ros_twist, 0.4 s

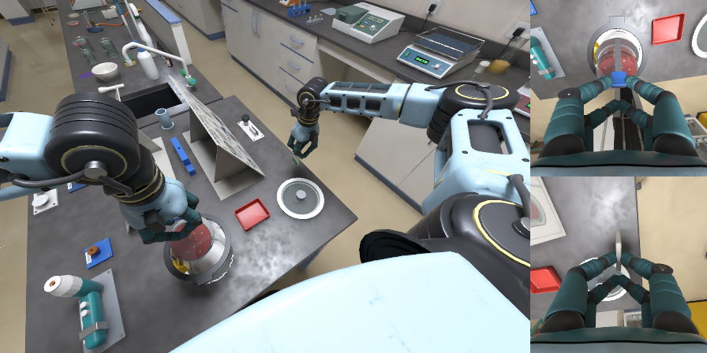R 488 -361 1022, 0 0 -100, -5 -100 0, 0, tips 19 -8 130, 19 8 130, -19 5 130, -19 -5 130. L 317 47 1185, 0 0 -100, -6 -100 0, 13, tips 19 15 131, 19 -14 130, -19 -4 126, -19 5 126. Base. Camera 119 -34 1542, 52 -26 -82, -45 -89 0

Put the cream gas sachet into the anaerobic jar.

right_twist: {linear: {x: 0.000, y: 0.000, z: 0.000}, angular: {x: 0.00, y: 0.00, z: 0.00}}
right_gripper: {position: 0.000}
right_thumb: {thumb_x: 0.000, thumb_y: 0.000, thumb_z: 0.000}
right_index: {index_x: 0.000, index_y: 0.000, index_z: 0.000}
right_middle: {middle_x: 0.000, middle_y: 0.000, middle_z: 0.000}
right_ring: {ring_x: 0.000, ring_y: 0.000, ring_z: 0.000}
left_twist: {linear: {x: 0.004, y: -0.014, z: -0.158}, angular: {x: 0.00, y: 0.00, z: 0.00}}
left_gripper: {position: 0.000}
left_thumb: {thumb_x: -0.002, thumb_y: -0.001, thumb_z: -0.003}
left_index: {index_x: 0.000, index_y: 0.000, index_z: 0.000}
left_middle: {middle_x: 0.000, middle_y: 0.000, middle_z: 0.000}
left_ring: {ring_x: 0.000, ring_y: 0.000, ring_z: 0.000}
cmd_vel: {linear: {x: 0.000, y: 0.000}, angular: {z: 0.000}}
